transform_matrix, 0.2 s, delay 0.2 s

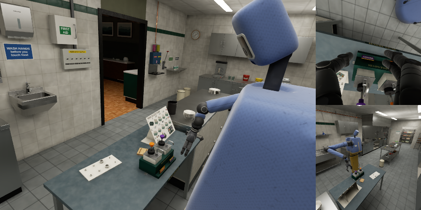R 548 -495 164, 20 9 -98, -36 93 1, 85, tips 0 -54 177, 15 53 178, -15 53 178. Base. Camera -23 534 921, 62 -71 -34, -73 -68 8
matrix: -0.909 -0.365 0.201 0.548 -0.355 0.931 0.086 -0.495 -0.219 0.007 -0.976 0.164; gripper: 0.085; thumb: 0.000 -0.054 0.177; index: 0.015 0.053 0.178; middle: -0.015 0.053 0.178
base: 0.000 0.000 0.000

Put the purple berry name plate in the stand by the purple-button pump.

done
